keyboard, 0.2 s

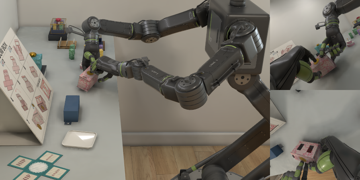R -150 698 1730, 32 32 -89, -28 93 23, 32, tips 15 20 124, 15 90 126, 6 45 63, -10 43 56, -22 42 51. L -131 687 1680, -57 74 36, 69 67 -29, 20, tips 15 -22 125, 15 -70 125, 6 -44 75, -10 -40 66, -21 -39 60. Base. Camera 1576, 1 41 91, 100 -4 0

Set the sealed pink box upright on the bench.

R> x15 L> d8 r11 s7 index 1 -1 1
